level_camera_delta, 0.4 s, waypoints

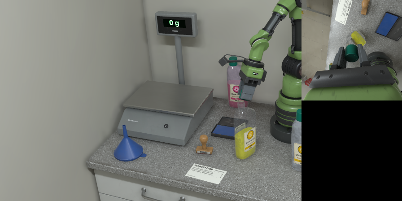R 236 759 1385, -30 94 -17, -5 17 98, 32. Camera 1010, -6 47 88, 99 12 0

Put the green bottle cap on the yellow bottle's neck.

R491508495500500499490
